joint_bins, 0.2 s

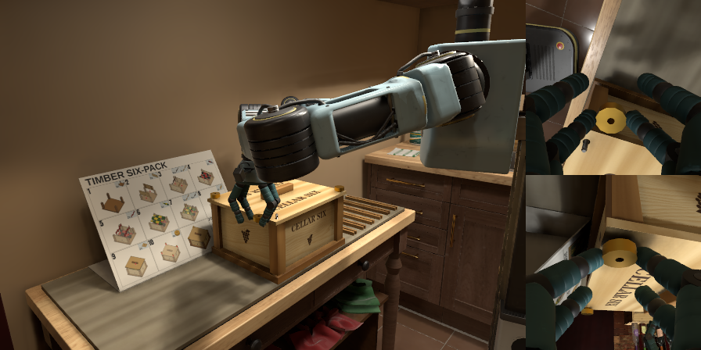R joints 65 35 -63 62 -82 78 19, 587 -158 209, 0 56 -83, -100 0 0, 21, tips 19 -14 131, 19 23 133, -19 27 131, -19 -27 131. L joints 70 51 -78 109 -106 95 63, 446 208 204, 0 8 -100, 99 11 0, 37, tips 19 27 131, 19 -27 131, -19 -22 133, -19 18 132. Torso joints 861. Base. Camera 16 906 533, 48 -83 -27, -87 -49 -3

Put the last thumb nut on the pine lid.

128 128 128 128 128 128 128 13 128 128 128 128 128 128 128 128 128 128 128 128 128 125 134 131 133 135 175 86 128 128 128 128 128 128 128 128 128 128 128 128 128 128 128 128
